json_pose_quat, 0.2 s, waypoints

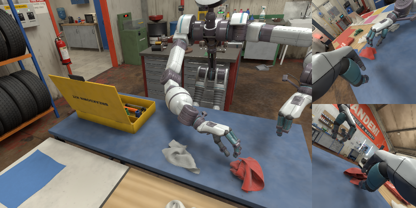R 917 294 59, 26 59 -76, 31 70 65, 32, tips 21 32 154, 30 84 154, 6 85 155. L 782 475 131, 1 0 -100, -92 39 -1, 9, tips 21 -38 153, 23 -79 155, 9 -55 93. Base. Camera 1564 294 668, -76 -41 -51, -44 89 -7
{"right": {"position": [0.917, 0.294, 0.059], "rotation": [0.068, 0.195, 0.918, 0.338], "gripper": 0.032, "thumb": [0.021, 0.032, 0.154], "index": [0.030, 0.084, 0.154], "middle": [0.006, 0.085, 0.155]}, "left": {"position": [0.782, 0.475, 0.131], "rotation": [0.002, -0.553, 0.833, -0.002], "gripper": 0.009, "thumb": [0.021, -0.038, 0.153], "index": [0.023, -0.079, 0.155], "middle": [0.009, -0.055, 0.093]}, "base": [0.000, 0.000, 0.000]}

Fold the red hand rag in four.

{"right": {"position": [0.920, 0.303, 0.058], "rotation": [0.067, 0.196, 0.918, 0.337], "middle": [0.006, 0.084, 0.155]}, "left": {"thumb": [0.022, -0.037, 0.153]}}
